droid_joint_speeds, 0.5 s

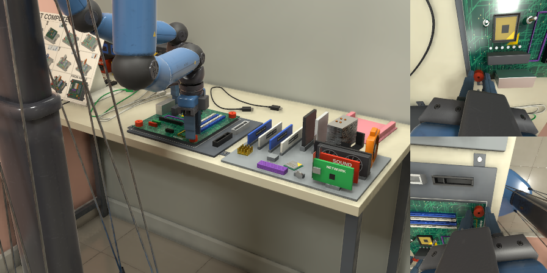R joints -15 -17 102 0 -85 91, 314 -154 864, 0 0 -100, -97 -24 0, 29. L joints -20 21 57 0 -78 -84, 524 57 859, 0 0 -100, -97 24 0, 23. Torso joints 845. Base. Camera -798 -1001 1489, 74 53 -42, 58 -82 -3

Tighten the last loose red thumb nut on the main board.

[0.01, 0.01, -0.02, 0.00, 0.01, -2.18, 0.69, 0.00, 0.00, 0.00, 0.00, 0.00, -1.25, 0.83, 0.000, 0.000, 0.000, 0.000]
